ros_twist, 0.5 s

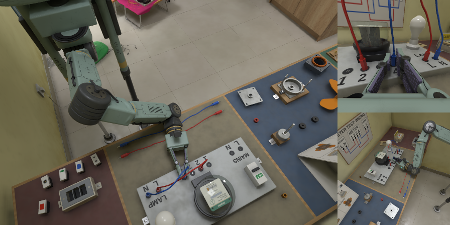R 777 236 56, 99 -14 -8, -14 -99 2, 13. Base. Camera 958 147 836, -49 13 -86, 33 94 -4

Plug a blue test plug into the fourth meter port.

twist: {linear: {x: 0.000, y: 0.000, z: 0.000}, angular: {x: 0.00, y: 0.00, z: 0.00}}
gripper: {position: 0.028}
cmd_vel: {linear: {x: 0.000, y: 0.000}, angular: {z: 0.000}}
